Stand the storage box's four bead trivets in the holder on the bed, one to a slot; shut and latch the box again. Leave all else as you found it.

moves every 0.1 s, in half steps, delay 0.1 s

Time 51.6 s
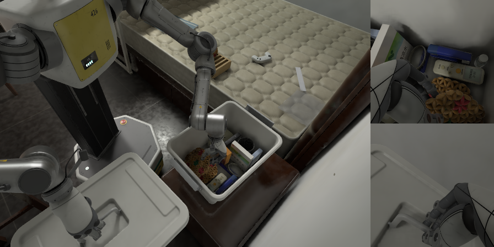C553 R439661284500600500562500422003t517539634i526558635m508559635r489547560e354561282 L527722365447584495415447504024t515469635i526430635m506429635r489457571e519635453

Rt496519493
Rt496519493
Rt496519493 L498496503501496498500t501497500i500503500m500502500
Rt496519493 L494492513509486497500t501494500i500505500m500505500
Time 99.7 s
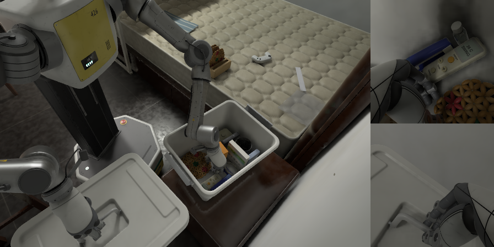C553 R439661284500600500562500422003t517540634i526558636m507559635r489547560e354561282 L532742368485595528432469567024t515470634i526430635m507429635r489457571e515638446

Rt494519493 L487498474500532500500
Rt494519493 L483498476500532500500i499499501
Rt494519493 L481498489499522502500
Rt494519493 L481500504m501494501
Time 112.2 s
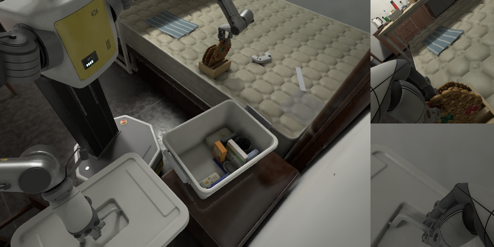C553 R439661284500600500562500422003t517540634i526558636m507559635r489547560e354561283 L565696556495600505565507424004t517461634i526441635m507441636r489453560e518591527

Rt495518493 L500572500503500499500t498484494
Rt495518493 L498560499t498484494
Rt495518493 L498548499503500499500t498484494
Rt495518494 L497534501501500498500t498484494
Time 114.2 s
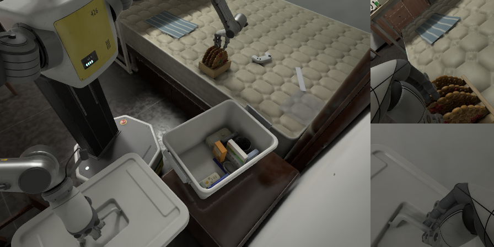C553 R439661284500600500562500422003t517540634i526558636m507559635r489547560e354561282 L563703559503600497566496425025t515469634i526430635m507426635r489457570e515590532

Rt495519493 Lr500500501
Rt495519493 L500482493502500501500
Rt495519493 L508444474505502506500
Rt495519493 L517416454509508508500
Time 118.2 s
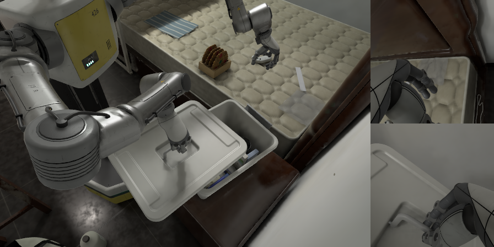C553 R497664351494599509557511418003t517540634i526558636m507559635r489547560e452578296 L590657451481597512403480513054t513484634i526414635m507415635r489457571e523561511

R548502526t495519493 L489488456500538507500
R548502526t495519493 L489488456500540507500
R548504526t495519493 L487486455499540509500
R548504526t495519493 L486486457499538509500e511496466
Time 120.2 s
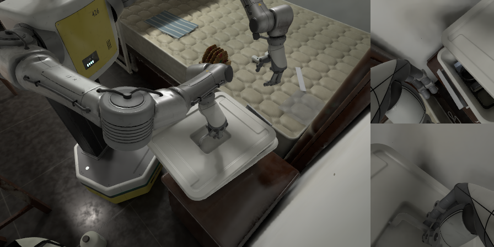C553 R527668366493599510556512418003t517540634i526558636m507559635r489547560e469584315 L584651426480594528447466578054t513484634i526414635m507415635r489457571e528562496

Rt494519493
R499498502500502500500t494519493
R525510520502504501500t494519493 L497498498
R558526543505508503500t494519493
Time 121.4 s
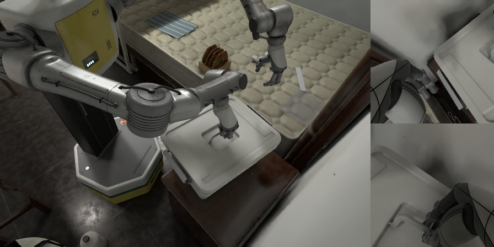C553 R541681376491599513551516415003t517539634i526558636m507559635r489547560e477596331 L583651425480594528447466578054t513484634i526414635m507415635r489457571e529562495

R499504497498498503500t494519493
R499510497498498503500t494519493
R499512497t494519493
R498514499t494519493
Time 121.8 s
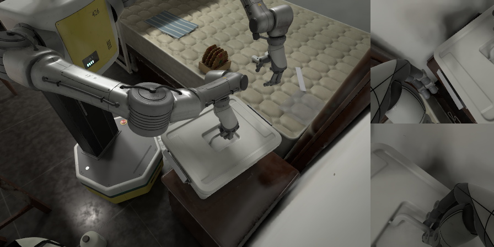C553 R541683375489599511551515415003t517540634i526558636m507559635r489547560e478597332 L584651425480594528447466578054t513484634i526414635m507415635r489457571e529562495

R497512501t494519493
R496506499t494519493
Rt494519493
Rt494519493
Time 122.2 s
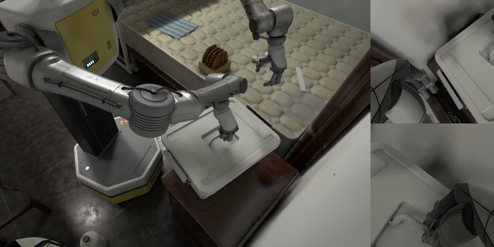C553 R541686375489599511551515415003t517539634i526558635m507559635r489547560e478598332 L584651425480594528447466578054t513484634i526414635m507415635r489457571e529562495

R498496499t494519493
R497498501t495516494i498492496m499495497
R494496505495496494500t498507498i499496499m500498499 L499504497497500498500
R489494512488494489500t500499500i500501500m501500500 L503512495491498496500
R487492515486494485500m500501500 L506518495487498494500e503514502
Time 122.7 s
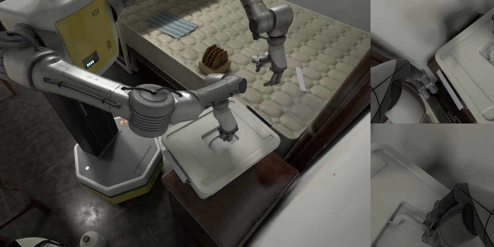C553 R541686376492599509553512416004t517539635i526559636m507560635r489547560e478597333 L584652425481594527447467578054t513484634i526414635m507415635r489457571e529564496

R486490517484494484500t500499500 L506520495487500494500
R480488525i500501500m500501500 L505520493487500494500
R472488534495498497500t500498500i500502500m500502500 L505522493487498494500
R469494537505500503500t499495499i500507499m500506500r500499502 L506520492487498494500
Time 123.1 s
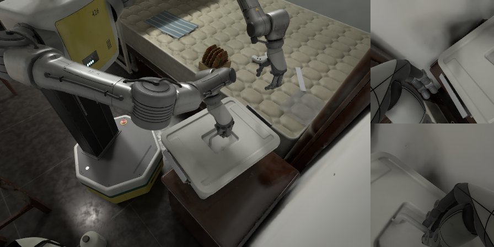C553 R538684380500600500556500417008t516537635i526561636m507561635r489547560e480595337 L586656423484597518445477580054t513484634i526414635m507415635r489457571e529566498

R472502537513500509500t499492499i499511499m500509500r500498506 L506520492487500494500
R477514530521500515500t499493500m500509501r500497507 L506520492487500494500
R480524525526500518500m500506500r500498507 L506522492487498494500
R487528515528500519500r500499505 L506522492487498494500
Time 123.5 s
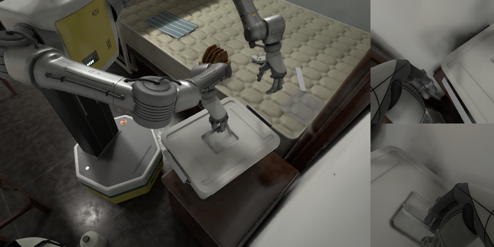C553 R533686388493599510556513418025t515530634i525571635m507571635r489544567e479598336 L588661422488599509444486582054t513484634i526414635m507415635r489457571e529570500

R491532506526500518500 L506520492487500494500
R494524501519500511500r500500502 L506520495486500495500
R496512499i500501501 L505522493486498495500
R486480488493500493500t499496500i500505501m500504501 L505522493487498494500
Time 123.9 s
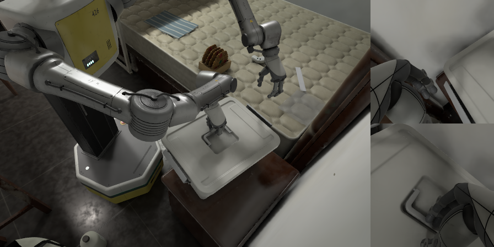C553 R531691390482595525553531421028t515528634i525572635m507572635r489544571e477604332 L590666420492600500443495582054t513484634i526414635m507415635r489457571e529575501

R469450474481500485500t499493500i501509501m500508501 L506520492487500494500
R452446450479500481500t498490500i500511500m500511500 L506520492487500494500e505524493
R437464430479502481500t499491500i500509500m500510500 L506520492487498494500
R431478416481502482500e472472439 L506522492487498494500
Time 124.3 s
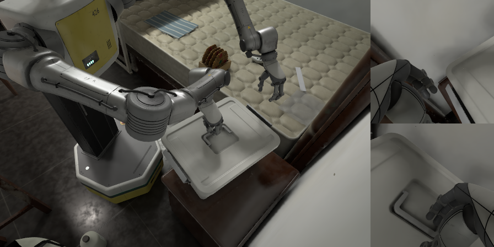C553 R525684383493599515556516419045t514521635i525582636m507582636r489544571e475594325 L592671418496599491443505582054t513484634i526414635m507415635r489457571e530579502

R428484414481502482500 L505522493487498494500
R428486414481502482500 L505522493487498494500
R429484417481502482500 L505520493487500494500
R429484417480502484500 L505522493487500494500
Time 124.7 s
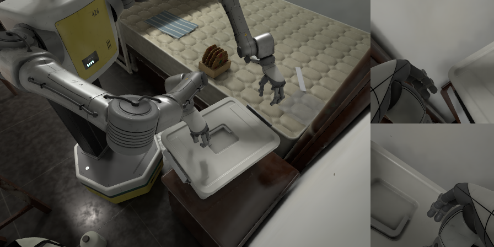C553 R511681365506600502556498417053t513517634i525585636m507586636r489544571e468589313 L594676416499598483442514580054t513484634i526414635m507415635r489457571e530586503

R429484417480502484500 L504522491487498494500
R427492416481502482500 L504522491487498494500
R425500419482502480500e472494466 L505522493487500494500
R423520425484502481500e492494490 L506520492486500495500
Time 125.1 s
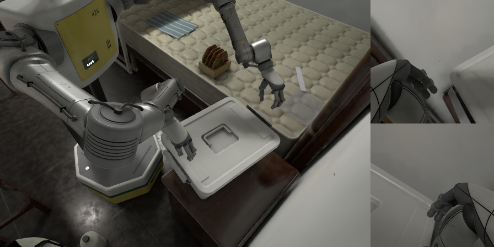C553 R497678348519598490554481418053t513517634i525585636m507586636r489544571e461586304 L596680414503597474443523579054t513484634i526414635m507415635r489457571e528597505

R426538434487502484500e507502507 L505520493486498495500
R449534458492502490500e508512510 L503512495491498496500e493536500
R475516483496502495500 L498510499e497524498
Le499506494
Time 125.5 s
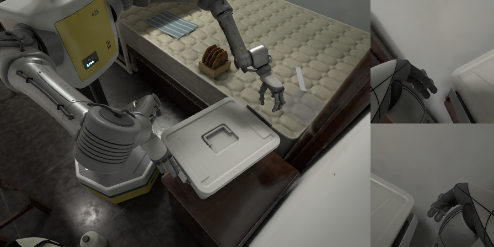C553 R486684337528594483550470419053t513517634i525586636m507586636r489544571e462587305 L598684413506594467443530576054t513484634i526414635m507415635r489457571e527603506

Le501504496
R498498499
hold
hold
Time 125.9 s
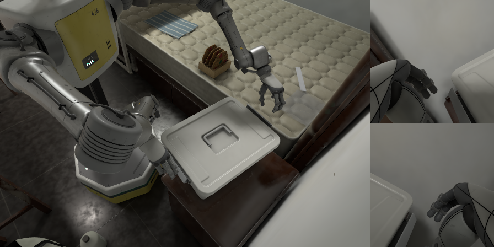C553 R485684336528594482550469419053t513517634i525586636m507586636r489544571e462587305 L598684413506594467443530576054t513484634i526414635m507415635r489457571e527604506

hold
Le502500494
L491498499e499502497
Le501502496
L494496498
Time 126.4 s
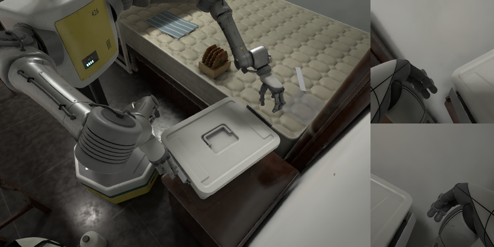C553 R485684336528594482550469419053t513517634i525586636m507586636r489544571e462587305 L597684413506594467443530576054t513484634i526414635m507415635r489457571e527605507

hold
hold
R499544504500502500500e523526530 L495542497
R500582510e533556547 L493580493498502499500
R510572514e524554539 L484574489500502500500
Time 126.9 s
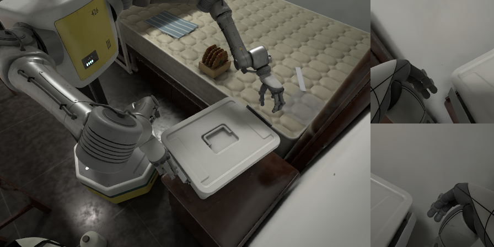C553 R485690337528594482549469419053t513517634i525586636m507586636r489544571e465593310 L597689413506594467443530576054t513484634i526414635m507415635r489457571e527609503

R519526515 L478528482
R520492516498500503500 L470492484503500495500e474560523
R521478519495500507500 L470476484506500492500e473554525
R523478516493500510500i502498500 L473478483507500490500i500501500e475550519
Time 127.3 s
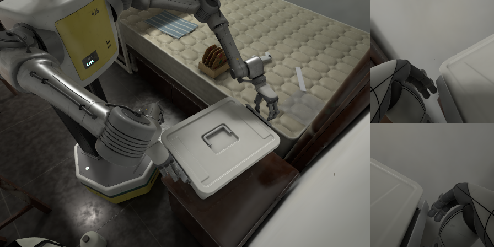C553 R489695340527594480549469419054t513517634i525587636m507586636r489544571e468594314 L593695410507594468444531577054t513484634i526414635m507415635r489457571e523620506

R523482513494500513500 L477482484505500489500e478546511
R521486512494500513500 L477486487506500487500e481540506
R516490511493500510500 L479488488508500488500e483536500
R510496510495498507500i499500500 L484494489506500492500e488526496
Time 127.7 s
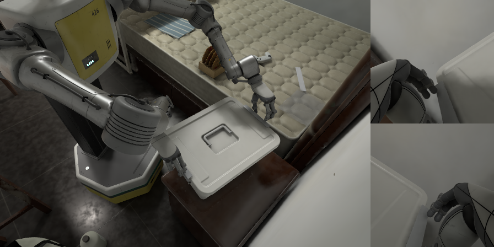C553 R493692343519595475552469420054t513516635i526585636m507586636r489544571e471591318 L590692407515595473447531579054t513484634i526415635m507415635r489457571e518628509

R509498508 L485496490
Rt500500499 L488498492
R508498506 Lt500498500
R514498497501500498500 L490498493499496502500
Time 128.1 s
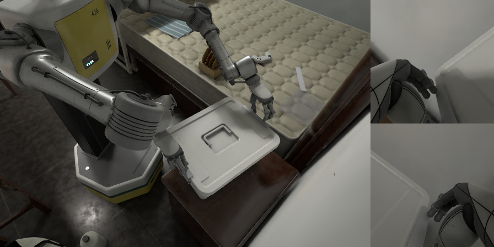C553 R494692343516595474554469422054t513516634i525586636m507586636r489544571e472590319 L589692407518595475448531580055t513485634i526415635m507415635r489457571e517630509

R523496491502498497500t500501500 L492498494499492502500
R527496485501496496500 L493498495499490502500
R530498482501496496500t501507500 L495498494499490502500
R530498482501496498500t501509500 L493498493496490502500t501497499
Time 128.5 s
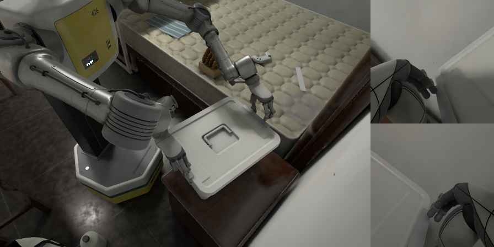C553 R497692341517595475557469424060t512510634i525586636m507586636r489544571e470588317 L589692408519595476445531578055t513486634i526415635m507415635r489457571e516632509

R530498482501496498500t502510500 L493498493498490503500
R530498482501496496500t502510500 L493498493499490502500t501495499
R530498482501496496500t502511500 L494498491499490502500
R530498482501496496500 L494498491499490502500t501494500
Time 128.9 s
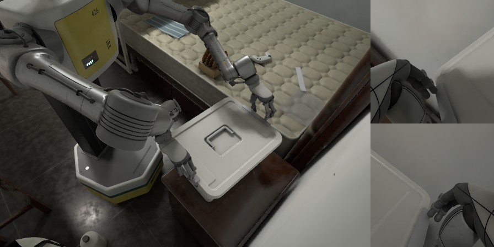C553 R502692336518595476562470427057t512513634i525586636m507586636r489544571e469585314 L590692408520595477441531575056t512487634i526415635m507415635r489457571e515635509

R529498483502496497500t502510500 L494498491497490501500t501493500
R529496483502496497500 L493498493497490501500
R529496483502496497500 L493498493499488502500t501492500
R529496483501496496500t501508499 L494498491499490502500
